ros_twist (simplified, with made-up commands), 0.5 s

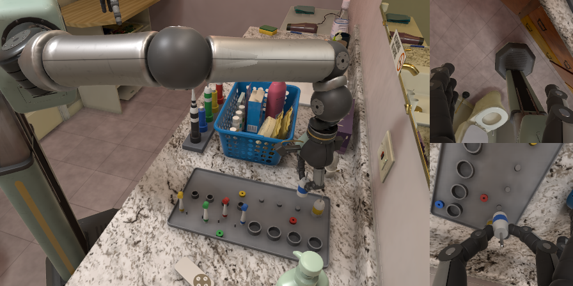R 579 -552 119, 0 4 -100, 23 97 4, 16, tips 0 -18 144, 23 95 135, 0 15 146, -23 90 139. L 301 205 345, 0 0 -100, 0 -100 0, 126, tips 0 76 145, 23 -74 147, 0 -74 147, -23 -74 147. Base. Camera 161 -924 670, 32 70 -64, 91 -42 0

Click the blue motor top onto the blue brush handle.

right_twist: {linear: {x: -0.036, y: 0.145, z: 0.170}, angular: {x: 0.01, y: 0.00, z: 0.15}}
right_gripper: {position: 0.001}
right_thumb: {thumb_x: 0.000, thumb_y: 0.000, thumb_z: 0.000}
right_index: {index_x: 0.000, index_y: -0.018, index_z: 0.010}
right_middle: {middle_x: 0.000, middle_y: 0.000, middle_z: 0.000}
right_ring: {ring_x: 0.000, ring_y: -0.012, ring_z: 0.007}
left_twist: {linear: {x: 0.000, y: 0.001, z: 0.000}, angular: {x: 0.00, y: 0.00, z: 0.00}}
left_gripper: {position: 0.126}
left_thumb: {thumb_x: 0.000, thumb_y: 0.000, thumb_z: 0.000}
left_index: {index_x: 0.000, index_y: 0.000, index_z: 0.000}
left_middle: {middle_x: 0.000, middle_y: 0.000, middle_z: 0.000}
left_ring: {ring_x: 0.000, ring_y: 0.000, ring_z: 0.000}
cmd_vel: {linear: {x: 0.000, y: 0.000}, angular: {z: 0.000}}
